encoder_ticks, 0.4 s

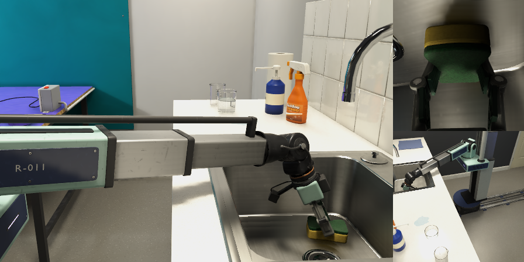R joints -23 83 141 175 -19 -62 46, 858 273 771, 44 -13 -89, 30 96 0, 48. Torso joints 581. Base. Camera 442 -538 1266, 9 96 -28, 100 -10 0
1784,2989,141,175,1827,1338,2577,48,581,0,0,2048

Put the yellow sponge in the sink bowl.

1784,2988,141,175,1826,1338,2577,86,581,0,0,2048
